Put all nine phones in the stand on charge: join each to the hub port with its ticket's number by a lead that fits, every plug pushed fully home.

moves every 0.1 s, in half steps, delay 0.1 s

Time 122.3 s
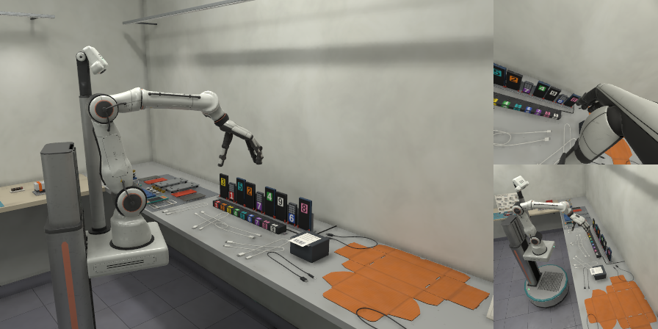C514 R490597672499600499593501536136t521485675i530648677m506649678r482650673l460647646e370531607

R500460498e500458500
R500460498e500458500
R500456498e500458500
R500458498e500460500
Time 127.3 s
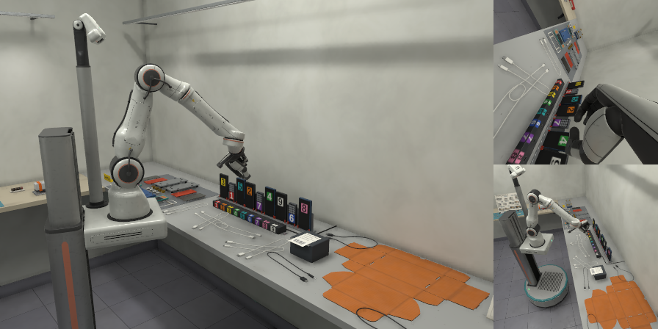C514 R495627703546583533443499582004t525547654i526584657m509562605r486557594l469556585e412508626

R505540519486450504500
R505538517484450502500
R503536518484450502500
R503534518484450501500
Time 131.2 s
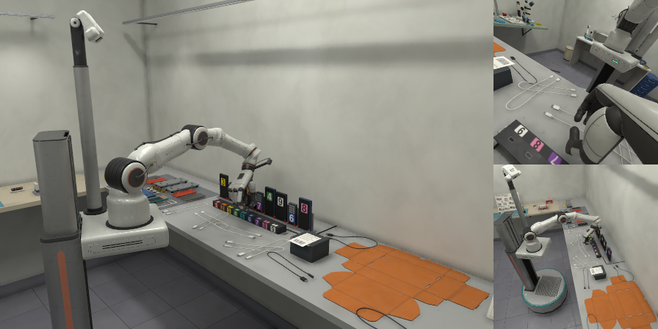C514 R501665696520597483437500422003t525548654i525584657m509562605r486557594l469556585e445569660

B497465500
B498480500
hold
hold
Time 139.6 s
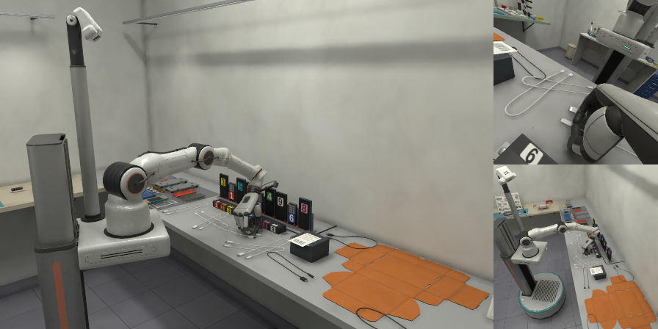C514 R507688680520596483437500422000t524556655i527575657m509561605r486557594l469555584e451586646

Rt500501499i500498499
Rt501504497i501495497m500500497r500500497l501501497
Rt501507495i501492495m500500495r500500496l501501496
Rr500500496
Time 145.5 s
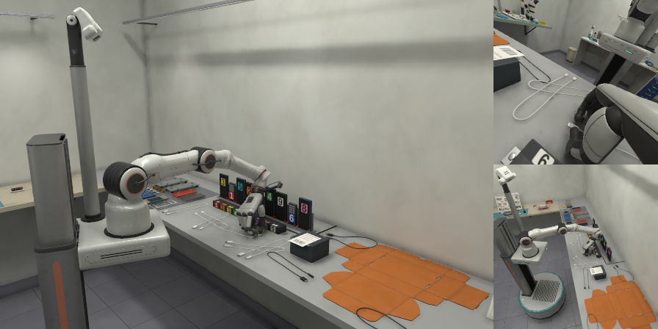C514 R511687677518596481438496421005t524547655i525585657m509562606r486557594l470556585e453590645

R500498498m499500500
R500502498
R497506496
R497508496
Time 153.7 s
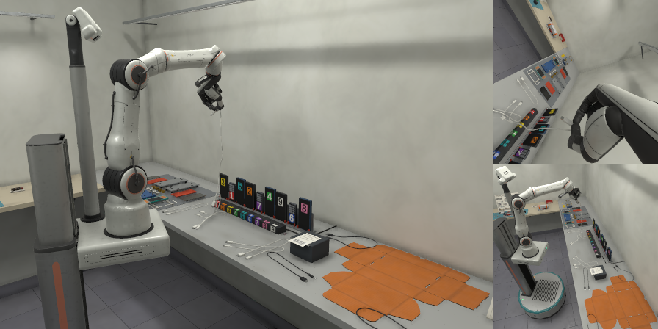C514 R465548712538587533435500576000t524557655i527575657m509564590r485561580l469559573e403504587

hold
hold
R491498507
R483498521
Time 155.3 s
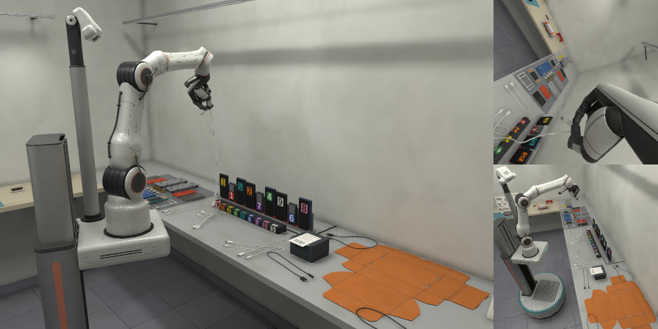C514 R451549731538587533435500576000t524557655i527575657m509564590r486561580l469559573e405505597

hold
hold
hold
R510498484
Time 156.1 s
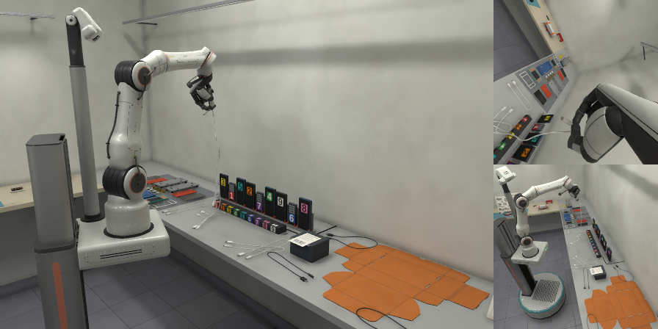C514 R455549725538586533435499576000t524557655i527575657m509564590r486561580l469559573e404505594

R535500450i500495498
R536500444i500496498
R536498444
R537498441
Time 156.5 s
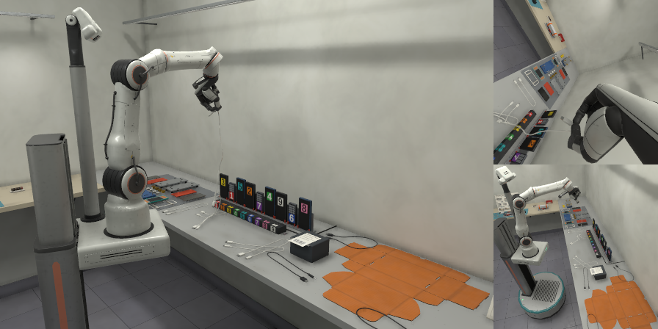C514 R463549714538586534435499576000t524557655i526575657m509564590r486561580l469559573e403504588

R539498441t501505497i501495497r500500499
R538500443t501506497i501494497m500500499
R538500443t501507496i501493496
R536498444t501508496
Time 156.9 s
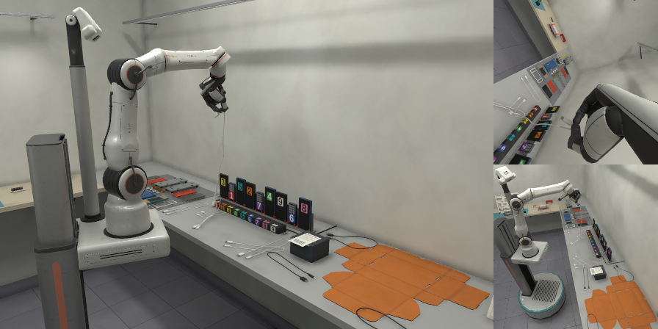C514 R471549702537586534435499576000t524557655i526575657m509564589r486561580l469559573e401503584

R534498448t502509495i502492495l500500499
R533498452i502491495
R528500457
R523500464t501508496i501493496
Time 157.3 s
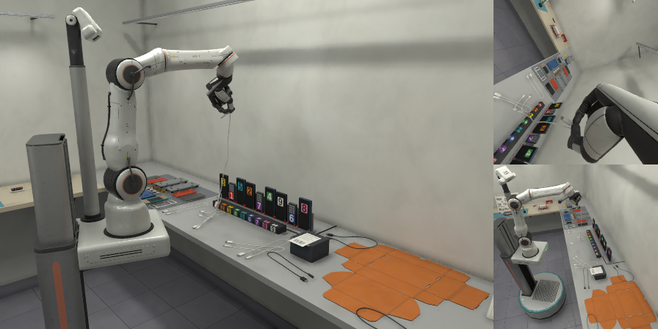C514 R479549692537586534435499576000t524557655i527574657m509564589r486561580l469559572e400503582

R518498471t501507497i501494497
R511498482t500504498i500496498
R504498489l501500501
Rm500500501
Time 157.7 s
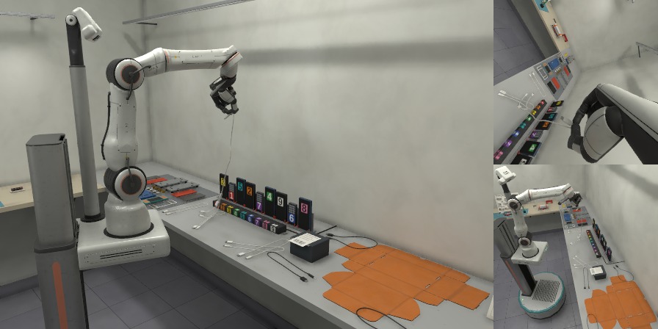C514 R482549687537586534435499576000t524557655i526574657m509564589r486561580l469559572e400503582

R499498496
hold
hold
hold
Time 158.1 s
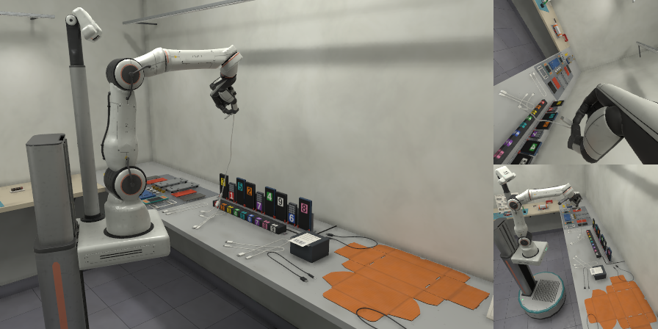C514 R482549687538587533435499576000t524557655i526574657m509564590r486561580l469559573e400503582

R508508487500502500500
R518522475500506500500
R530536461500510502500
R539546451503514504500
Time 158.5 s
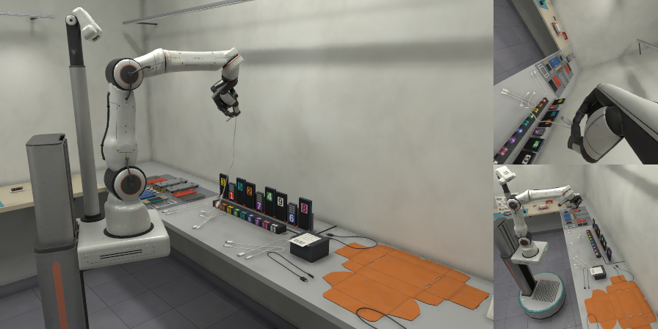C514 R485552683538587532437499578000t524557655i526574657m509564590r486561580l469559573e400503581

R551562439503518504500
R559572428501522504500t501505497
R563576423501522504500t501505498i501496498
R562580421500524502500t501506497i501495497
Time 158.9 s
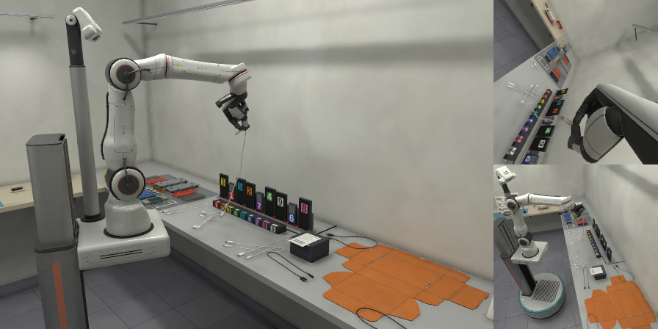C514 R496566670539588528449495586000t524557655i526574657m509564590r486561580l469559573e399503580

R564580421500524502500t501507497i501494497
R564580419500524500500t501508496i501493496m500500499
R566580419498524500500t501509496
R564578421498522500500t502510495i502491495
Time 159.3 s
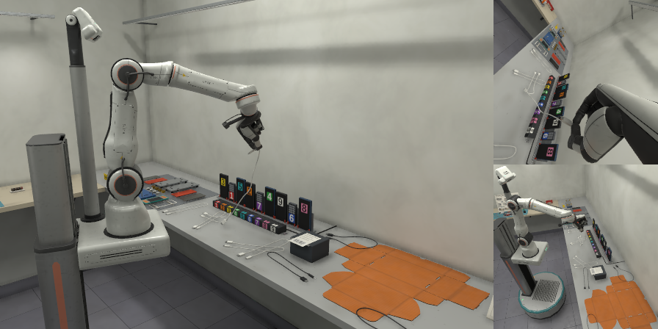C514 R511584652542588522464493593000t524557655i526574657m509564589r486561580l469559573e403503580

R565576423498522498500
R564574421495522497500
R566572419495522497500
R568570418495520497500
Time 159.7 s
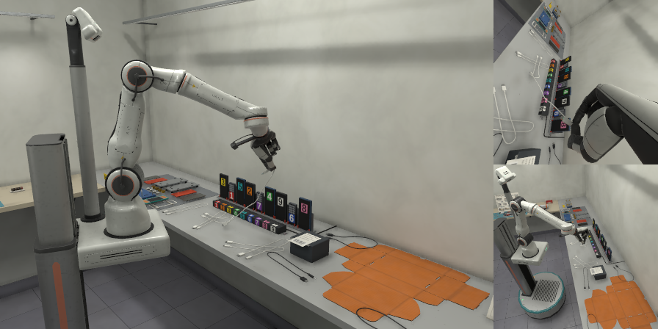C514 R525601635544588515480494598000t524557655i527574657m509564589r486561580l469559573e412504580

R568568418495520495500
R563558425495518493500
R553546435495516493500
R542536447495512495500
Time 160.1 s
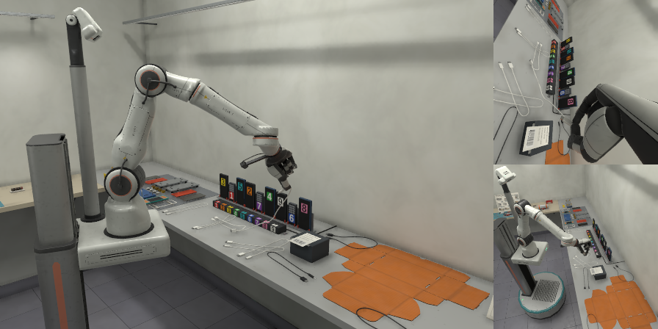C514 R539615618548588506493497600000t524557655i527574657m509564589r486561580l469559573e423507579

R529522465495508495500
R519512479495506497500
R508504489
R503500495t501507497i501494497l500501499
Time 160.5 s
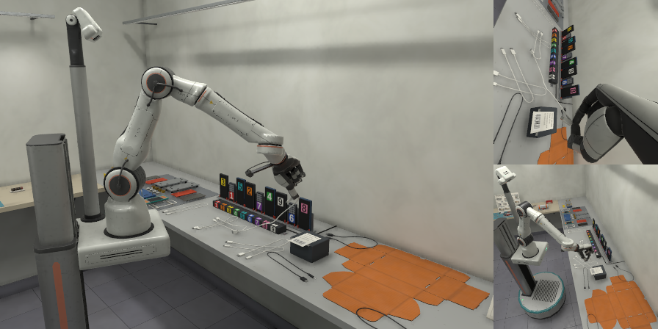C514 R545620611550587502498499600000t524557655i527574657m509564589r486561580l469559573e429510577

R500498498t500505498i500496498
R498498500500500498500m500500501l501500500
hold
Rl501499501
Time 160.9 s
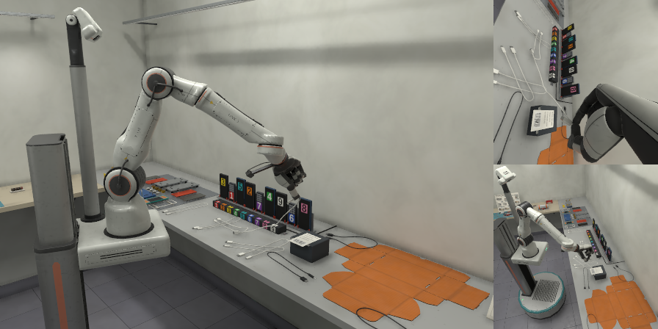C514 R546620610550586501499499600000t524557655i526575657m509564589r486561580l469559572e429510577

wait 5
R498498500
hold
hold
hold
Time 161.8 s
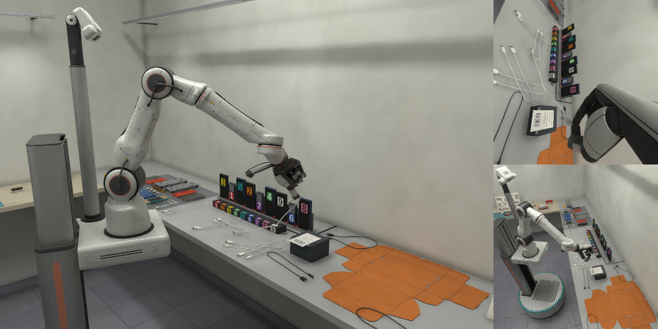C514 R546620611550586501499500600000t524557655i526575657m509564589r486561580l469559573e429510577

R484488515499498496500
R470476531499494494500
R455464550500490490500t501505497i501495497
R443458564500488486500i501495498
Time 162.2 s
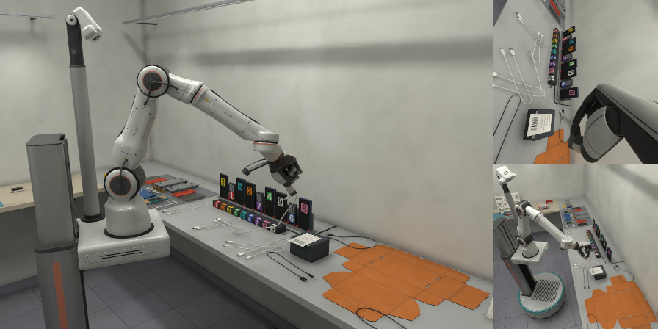C514 R542617615553585502496500600000t524557655i526575657m509564589r486561580l469559573e426508578

R431454578499484484500m500500501
R423450591499482482500
R422454597501478482500i501495497
R425458601501476482500t501506497i501494497
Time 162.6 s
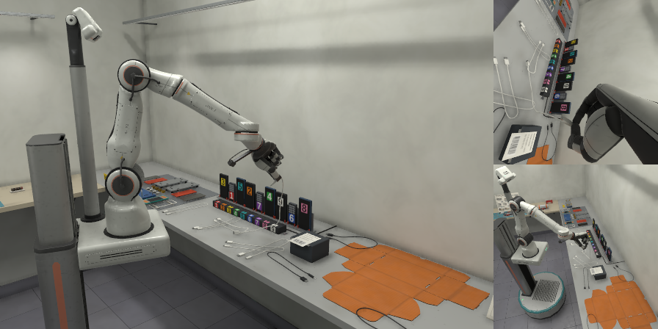C514 R528606634563577508484502599000t524557655i527574657m509564590r486561580l469559573e409504580

R427466603501474484500t501507496i501493496m500500499
R430472606504474485500t501508496l500501500
R435482612504472485500t502509495i502492495
R441494615502472488500t502510495i502491495
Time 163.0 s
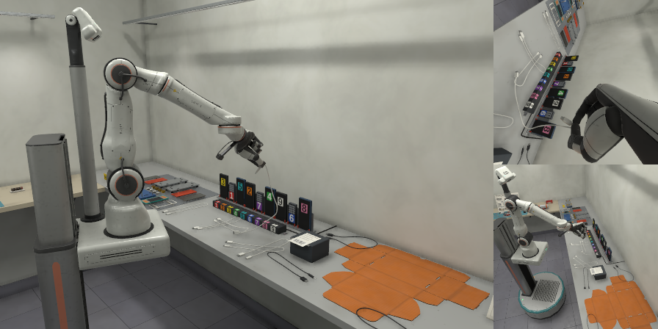C514 R513599657570568521467505594000t524557655i526574657m509564589r486561580l469559572e398503579

R450506619500472490500
R458516620501472492500
R467528623501474494500
R477538625499476494500
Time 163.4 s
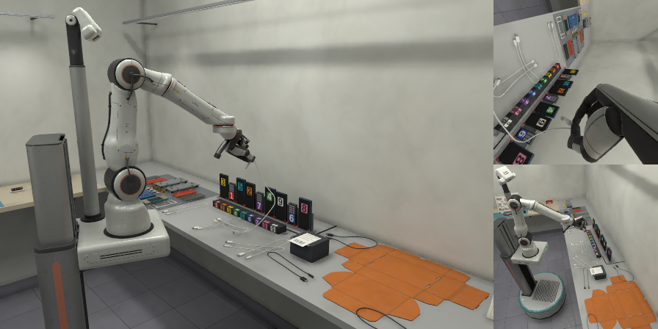C514 R502601684570563534450510586000t524557655i527574657m509564589r486561580l468560572e401503582

R491548623499480492500
R501556621499482492500
R514560617499484492500
R527562617500486490500
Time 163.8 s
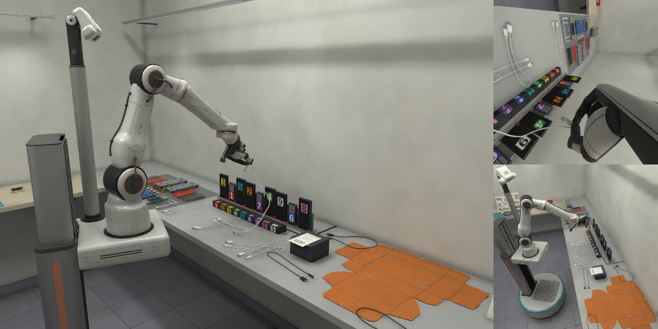C514 R501612711569560541440516578000t524557655i527574657m509564589r486561580l468560572e415507597

R538562613502490489500
R547560608504492487500
R563560591504492485500
R575558563504494487500
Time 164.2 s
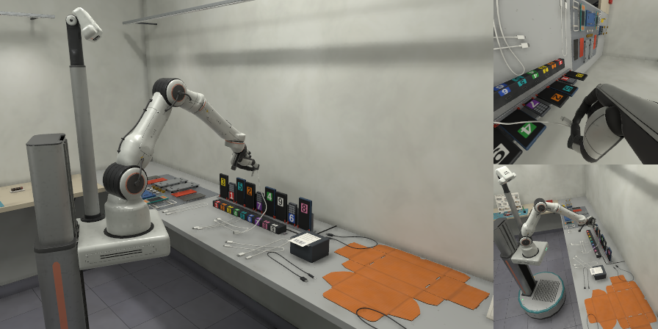C514 R510625736571555545437522574000t524557655i527574657m509564589r486561580l468560572e429520617

R574548517505496491500
R564538480505498495500
R546522468
R527512478t501509496i501492496
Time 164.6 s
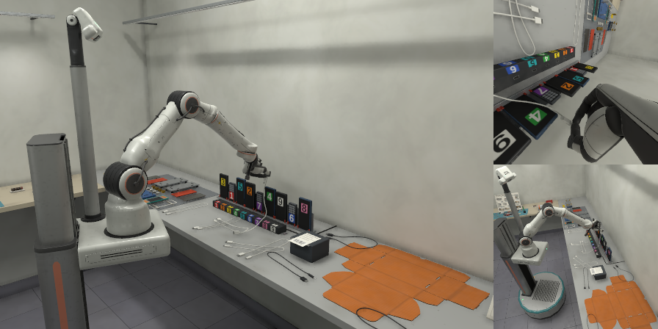C514 R524635739573550547436524573000t525557655i527574657m509564589r486561580l468560572e440532625

R514504488t501508496i501493496
R507504491t500505497i500496497
hold
hold
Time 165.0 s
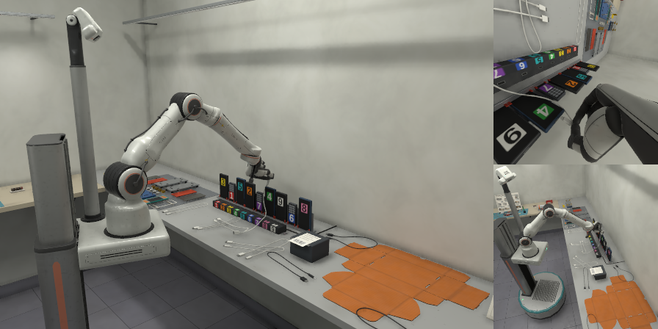C514 R527637737573550547436523573000t524557655i526574657m509564589r486561580l468560572e442533625

Ri501495498m500500501l501499501
hold
hold
hold
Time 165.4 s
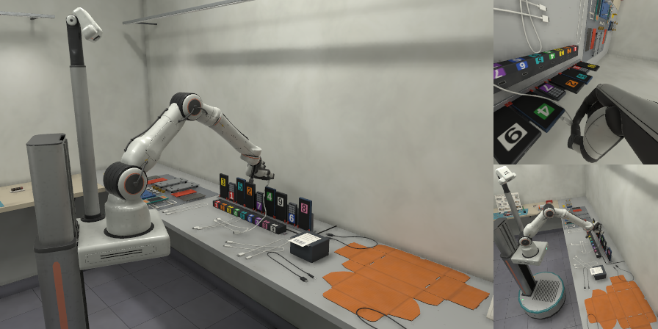C514 R527637737573550547436523573000t524557655i527574657m509563590r486561580l469559573e443533625

hold
R499496496
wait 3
R502500498504494499500
R506500497508490497500
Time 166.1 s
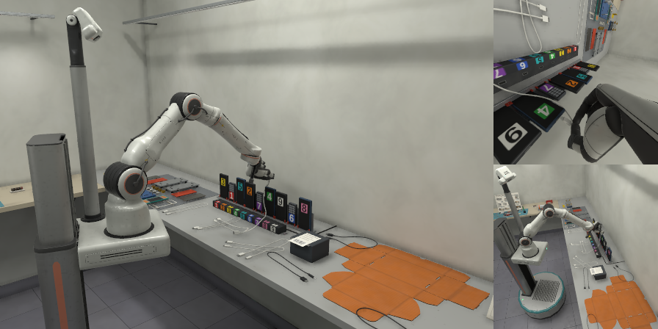C514 R527637737573550547436523573000t524557655i527574657m509563590r486561580l469559573e443533625

R510502496512488496500t501506497
R508500497512486496500
R508502497512486496500
R506502497512486496500t501505497
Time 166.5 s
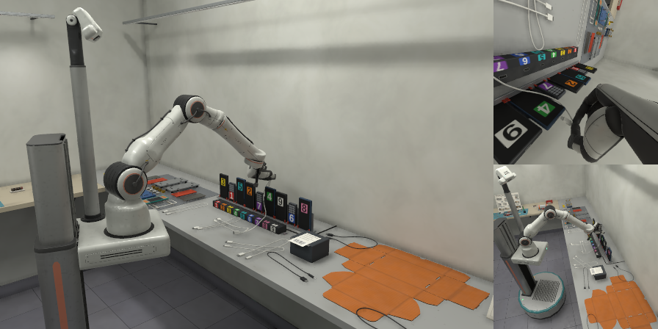C514 R529637737569545557431520569000t524557655i527574657m509563590r486561580l469559573e446536624

R504504501
R503504504t501506497
R499504506t501505497
R501504504500500498500
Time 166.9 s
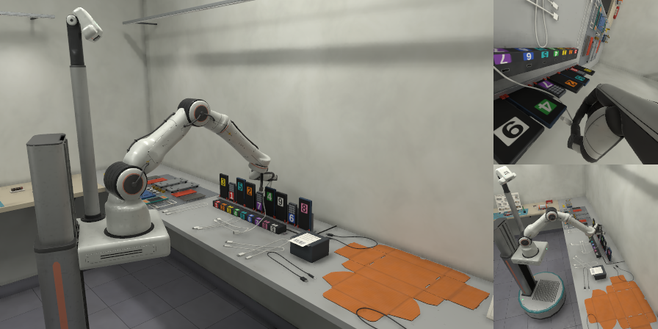C514 R530638738566541563427518566000t524557655i527574657m509563590r486561580l469559573e449539624

R501502504
R500500502
R500498500
R500498498502500500500
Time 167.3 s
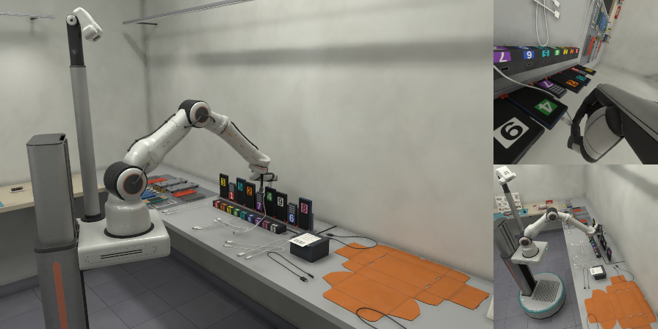C514 R530639740566540563427518566000t524557655i527574657m509563590r486561580l469559573e450540625

R495500493511494492500
R492504487522490482500
R491504483527490478500t501506497
R491506483527490478500t501507497i501494497
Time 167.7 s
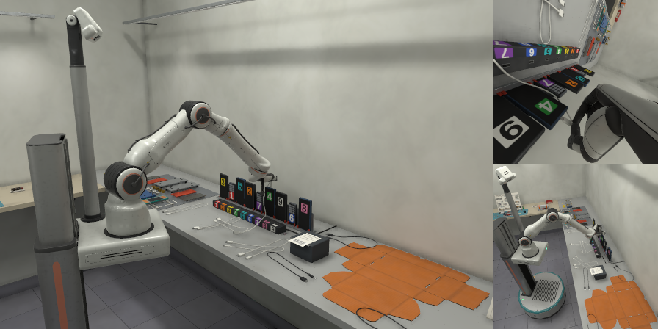C514 R529639739566531568425518564000t524557655i527574657m509563590r486561580l469559573e451541625

R491506483529490477500t501508496i501493496m500500499l500501500
R493506483527490481500t501509496
R498506484521494495500t502510495i502491495
R502504488516498512500l501500500
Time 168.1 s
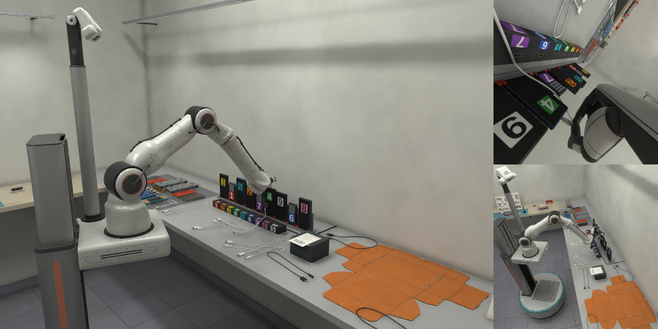C514 R527638737564507577424517562000t524557655i526574657m509563589r486561580l468559573e456547625

R504502489515500520500t502510494
R504504489513502520500m500501500
R503506491508500513500
hold
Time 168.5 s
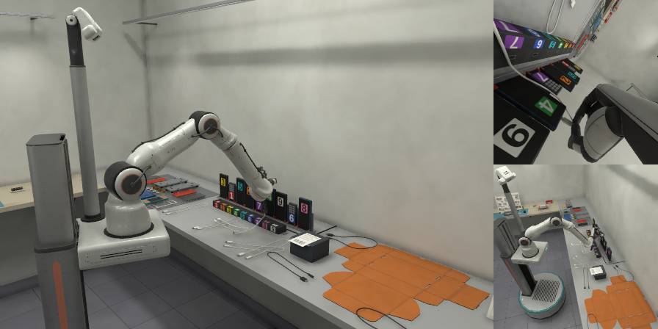C514 R528638735563505577423501563000t524557655i527574657m509564589r486561580l469559573e459551624

hold
hold
R499508494491500507500
R499512494482500515500
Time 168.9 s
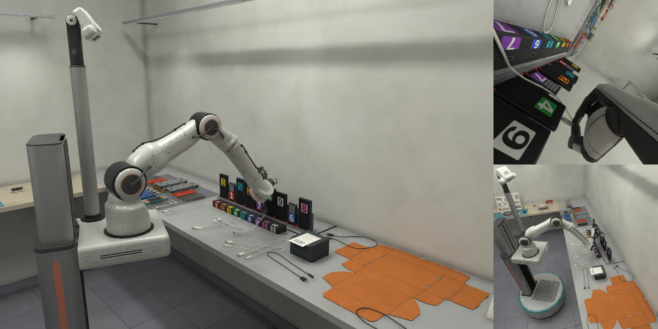C514 R529638735563505578422499563000t523557655i527574657m509564589r486561580l469559573e459552624

R497516494486500512500
R497522494
R497526492
R497530492498500502500
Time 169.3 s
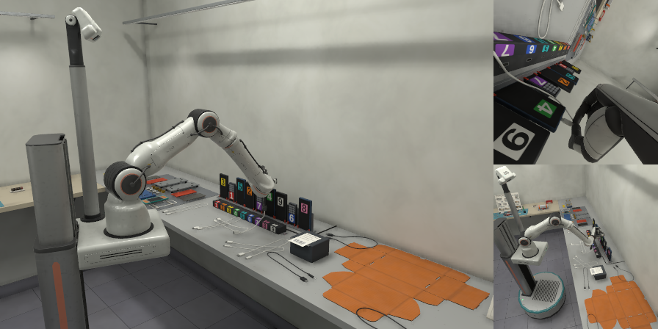C514 R529638735562515577422499563000t522557655i527575657m509564589r486561580l469559573e458549623

R499530492
R499526494498500502500
R499520494
R499514494
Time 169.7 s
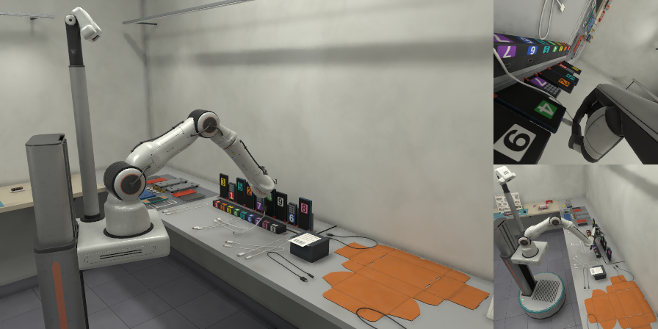C514 R528639735561514578422499562000t523558655i526576658m509564589r486561580l469559573e458549624

R499508494
R499502494
hold
hold
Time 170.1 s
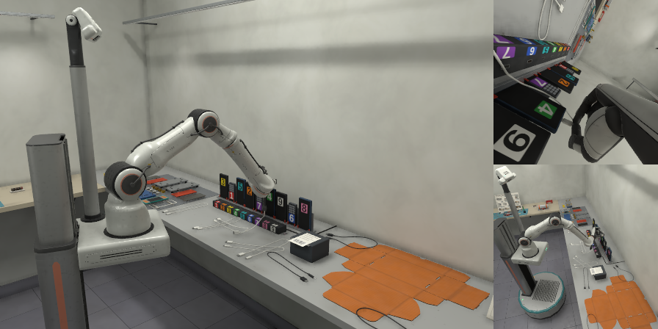C514 R528639735561516577422499562000t523558655i527575658m509564589r486561580l469559573e458549623

R503502495500482500500
R505502493500464500500
R505502491500464500500
R501504494500476500500
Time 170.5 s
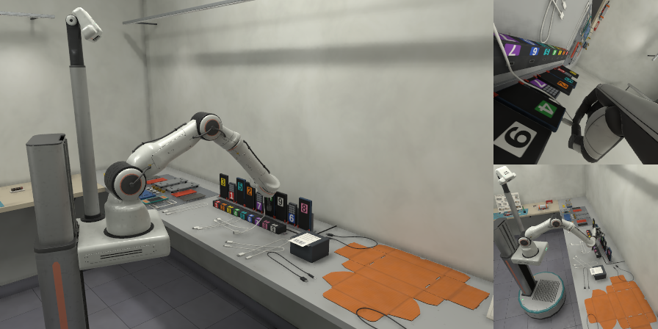C514 R528639735551515585415499552000t523558655i527575658m509564589r486561580l469559573e462553622

R497504496500504500500
R494504499500528500500
R490504502500538500500
R492504501500540500500
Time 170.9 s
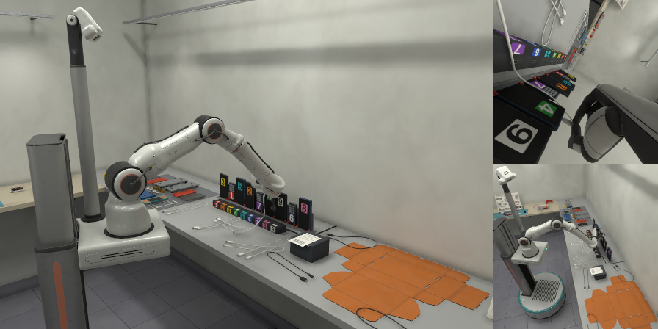C514 R528639735551515585414498552000t523557655i527575658m509564589r486561580l469559573e462553622

R496506499500534502500
R498506498498522502500
R499506496498500500500
R503508493500480500500
